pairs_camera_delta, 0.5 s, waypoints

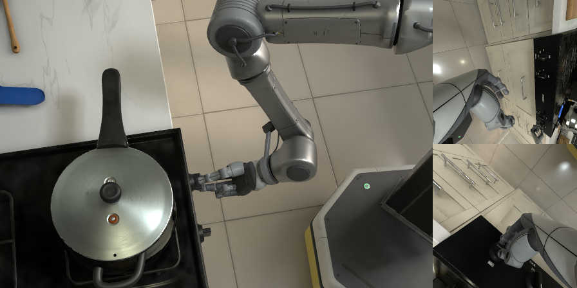R -35 86 1340, -98 17 -11, -6 29 95, 3, tips 17 39 133, 26 59 136, 6 57 135, -11 46 60. L 401 551 1075, -65 -71 28, 42 -64 -64, 50, tips 13 -18 134, 26 -84 136, 7 -84 136, -11 -43 71. Base. Camera 2105, 5 -41 -91

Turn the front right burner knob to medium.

R: position x=+0 y=+0 z=-4 rotation rx=+29.4 ry=-5.4 rz=+3.8 grip=-3 thumb thumb_x=+3 thumb_y=+37 thumb_z=-19 index index_x=-6 index_y=-24 index_z=-12 middle middle_x=-1 middle_y=-19 middle_z=-12 ring ring_x=+0 ring_y=+0 ring_z=+0 | L: position x=+1 y=+0 z=+0 rotation rx=+0.0 ry=-0.1 rz=+0.0 | base forward=+0 left=+0 turn_left=+0.0
